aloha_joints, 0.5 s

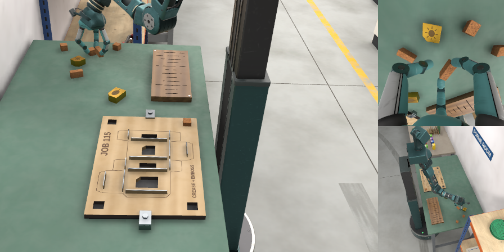R joints 48 16 89 38 -92 110, 402 -258 76, 0 0 -100, -89 -47 0, 46, tips 0 -27 150, 29 17 152, -29 17 152. Torso joints 839. Base. Camera 170 1274 853, -7 -80 -59, -100 5 6
[0.839, 0.277, 1.549, 0.671, -1.610, 1.920, 0.31, 0.000, -0.027, 0.150, 0.029, 0.017, 0.152, -0.029, 0.017, 0.152, 0.839, 0.000, 0.000, 0.000]

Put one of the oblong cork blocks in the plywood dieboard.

[0.546, 0.050, 1.866, 0.647, -1.610, 2.067, 0.21, 0.000, -0.027, 0.150, 0.018, 0.011, 0.149, -0.019, 0.011, 0.149, 0.839, 0.000, 0.000, 0.000]
